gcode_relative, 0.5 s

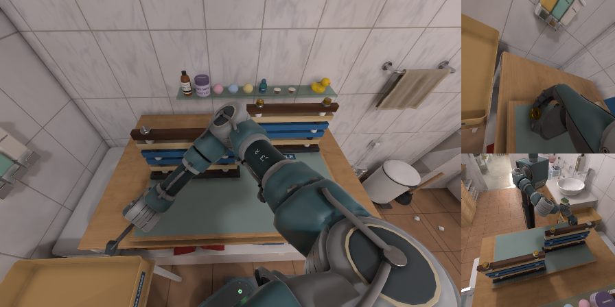R 473 112 876, 0 0 -100, 90 44 0, 21, tips 15 30 123, 23 67 125, 6 66 124, -10 40 65, -21 39 59. Base. Head -32 50. Camera 119 -43 1519, 55 -34 -76, -53 -85 0

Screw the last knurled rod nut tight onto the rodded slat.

G91 G1 X12.4 Y4.8 Z39.1 A0.0 B0.2 C1.9 S1.7
M100 (thumb) 1.0 8.2 -2.6
M100 (index) -0.6 -7.3 -2.1
M100 (middle) 0.2 -6.3 -1.1
M100 (ring) 0.1 -0.4 -4.3
M100 (little) 0.4 0.7 -3.8
